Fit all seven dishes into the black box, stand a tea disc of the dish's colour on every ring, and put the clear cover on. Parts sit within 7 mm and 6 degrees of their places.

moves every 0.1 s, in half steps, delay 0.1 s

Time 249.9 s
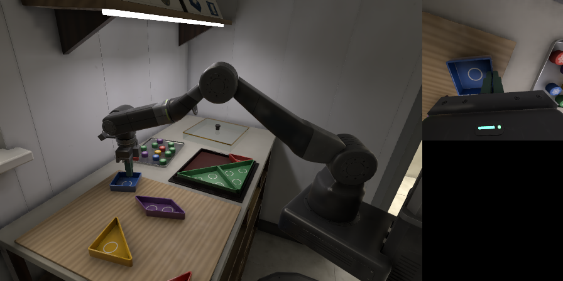C525 R429631443500600500501500600003e508532415

R504468499
R508442504
R534426518498496501500
R569428533498490501500
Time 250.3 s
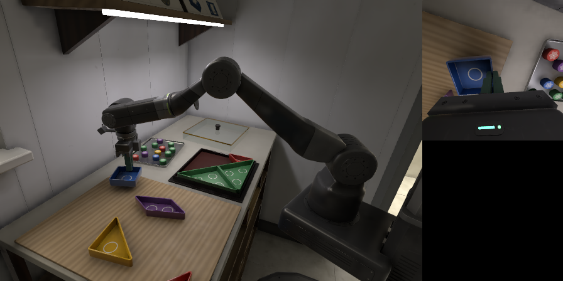C525 R432621445500600500500500600003e512525416

R595450547500486500500
R610478555500486500500
R613494558499486498500
R616496559499484498500
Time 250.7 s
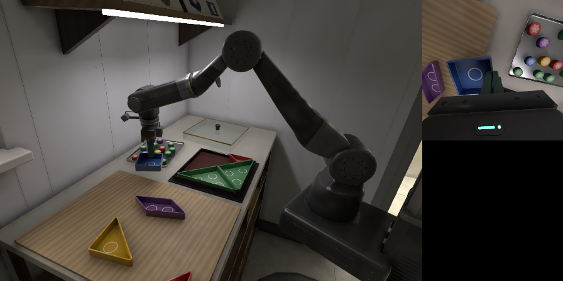C525 R454614457500600500489500599003e526508422

R616498559500484500500
R616498559500484500500
R615498557500484500500
R615498557500484500500
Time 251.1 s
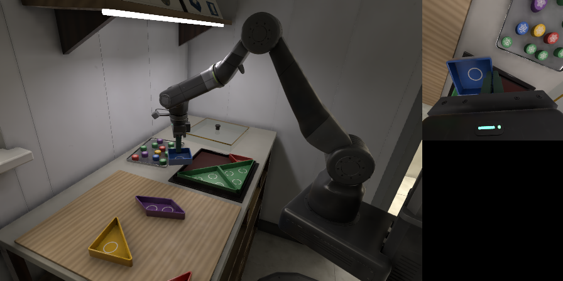C525 R479615470499600500477500597003e538498428

R616496559499486498500
R616498559501486497500
R613504558502486499500
R605510552500486500500
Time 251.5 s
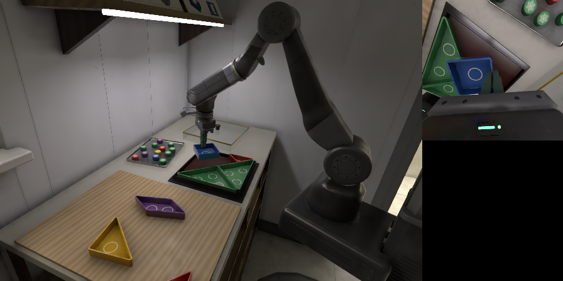C525 R504615483500600500466500594003e550492435

R577522539499490498500
R548530521
R522526509
R505514502500500500500
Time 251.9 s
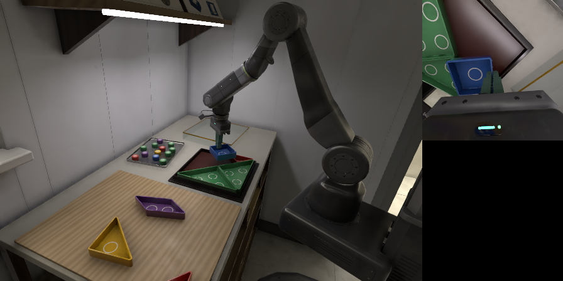C525 R516621489500600500462500592003e553493440

R500506500
R501502497
R501500497
hold
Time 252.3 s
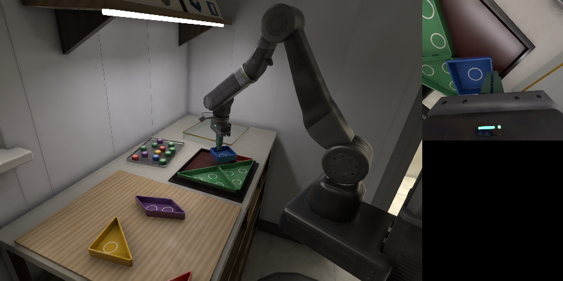C525 R515622489500600500462500592003e552493441

hold
R502498499
hold
R501500497
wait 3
R500500500
R499504498
